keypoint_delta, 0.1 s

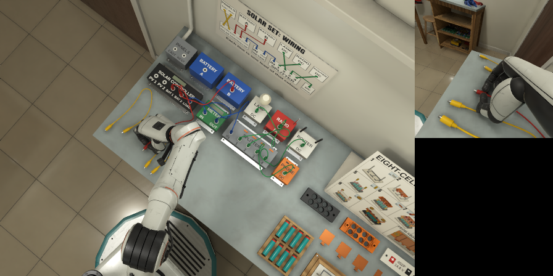R -221 1403 203, -24 93 -27, -75 0 67, 0, tips 24 53 154, 26 78 156, 9 62 93, -14 59 83, -31 59 75. Base. Camera 1404, 1 99 16, 100 -1 0

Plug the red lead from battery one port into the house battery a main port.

R494474491510506518510505518t500503499i501496499m500501502r499501502l500499502 B500500500
